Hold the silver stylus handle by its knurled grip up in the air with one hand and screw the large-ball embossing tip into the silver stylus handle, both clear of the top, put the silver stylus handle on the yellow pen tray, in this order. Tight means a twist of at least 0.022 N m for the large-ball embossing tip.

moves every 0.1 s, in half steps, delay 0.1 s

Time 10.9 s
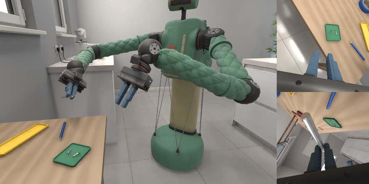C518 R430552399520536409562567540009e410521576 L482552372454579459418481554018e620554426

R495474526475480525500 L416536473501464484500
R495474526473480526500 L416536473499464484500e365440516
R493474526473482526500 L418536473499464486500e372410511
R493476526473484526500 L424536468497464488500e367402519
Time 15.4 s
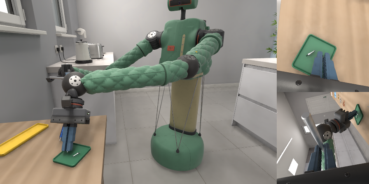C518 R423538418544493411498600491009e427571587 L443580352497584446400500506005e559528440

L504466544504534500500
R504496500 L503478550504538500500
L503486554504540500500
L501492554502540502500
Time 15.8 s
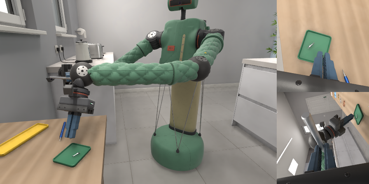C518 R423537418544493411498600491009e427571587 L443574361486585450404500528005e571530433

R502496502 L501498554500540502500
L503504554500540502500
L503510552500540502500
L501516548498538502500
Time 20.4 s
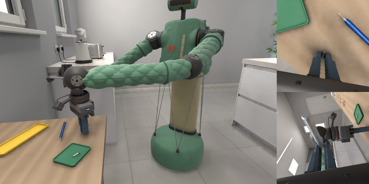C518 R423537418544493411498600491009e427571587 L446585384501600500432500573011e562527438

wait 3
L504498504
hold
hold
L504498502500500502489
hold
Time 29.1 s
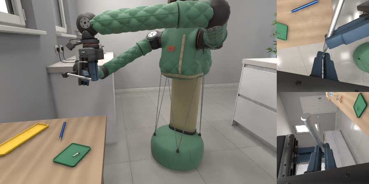C518 R445537413542503409484599495009e422562586 L454539410503600491524508597005e579472428

L502496500467496510500
L502496502470496510500
L502496502478496507500
L504496500488498505500
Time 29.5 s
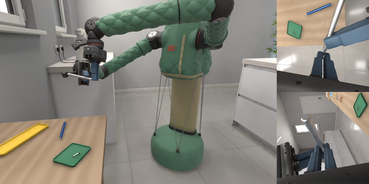C518 R445537413542503410484599496009e422562586 L454539410497594467520533592005e581466428

L506496500496498502500
L508498500
L508498500
R502496500
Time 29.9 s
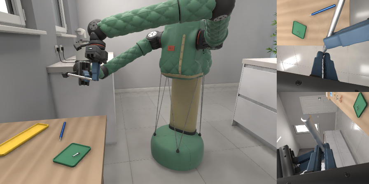C518 R445537413543503410484599496009e422562586 L454539410496592462518539590005e582464429

hold
hold
L506496502500500498510
L506496502500500500508
L504496500500500500500
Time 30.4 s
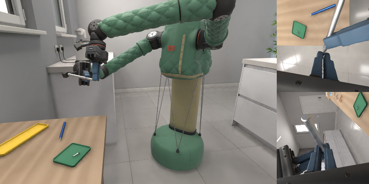C518 R445537413543503410484599496009e422562586 L455539410496592462518539590006e582464428

hold
L502498500502502508500
L500498502505508522500
L502498500506514532500
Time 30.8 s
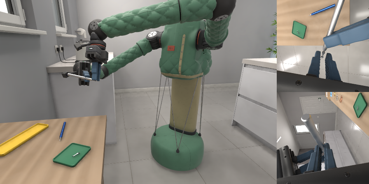C518 R445537412542503409484599496009e422562586 L454539410494592462518538591013e583465428

L502498500506516534500
L500498500506514536500
L496500502508514536500
L496498502508516536500
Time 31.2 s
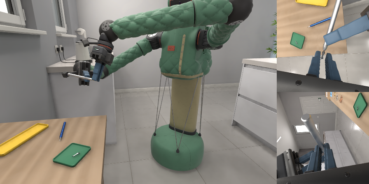C518 R445537412542503409484599496009e422562586 L454539410469590468518539590013e597470422

L498498502508516536500e555554477
L500496502506516536500
L502496502506514538500
L502498502508514538500
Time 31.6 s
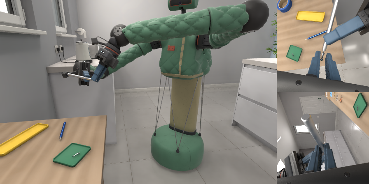C518 R445537412542503409484599496009e422562586 L453539410445580477519539590013e609478417

L500498500508516538500
L498496502506516536500e536560492
L500498502506516536500
L500496502508516536500
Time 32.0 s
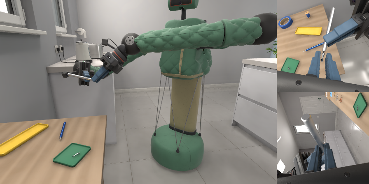C518 R445537412542503409484599496009e422562586 L453539410424564487518539590013e621489414

Re513500487 L500494502508516538500
L502496504508516538500
L502496506508516536500
L502500506506514534500
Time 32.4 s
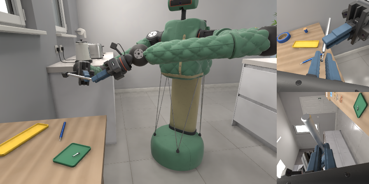C518 R445536412542503409484599496009e422562586 L452538410410543500518539590013e628500413

L498496504506510532500
L500496504506510528500e497646518
L500496504505510526500e494668530
L502494506505512526500e486672541
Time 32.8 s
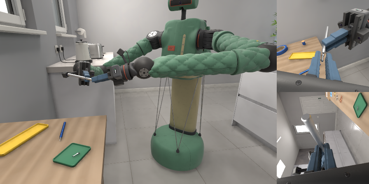C518 R445537412542503409484599496009e422562586 L452539410403523509518538591013e632518414

L502498506506512528500e477668549
L502496506506514532500e467666560
L502496506506514534500
R500496502 L502496504506512532500
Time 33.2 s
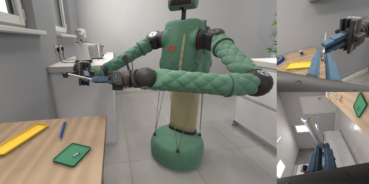C518 R445537412542503409484599496009e422562586 L452538410402504518518539591013e631547422

L502496502505508524500
L502496504503506514500
hold
hold
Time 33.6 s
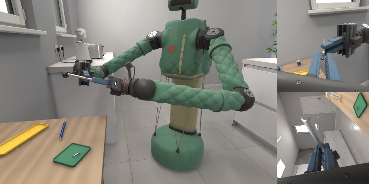C518 R445537412542503409484599496009e422562586 L452538410404487524517538591013e625568433

L502494504
R502496500
hold
L500496502
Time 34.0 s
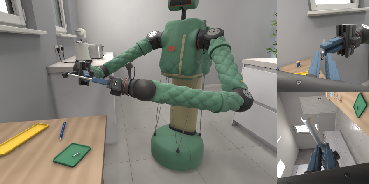C518 R445537412542503409484599496009e422562586 L452538411404487524518539591013e624569433

R502496502 L500494502
hold
hold
hold
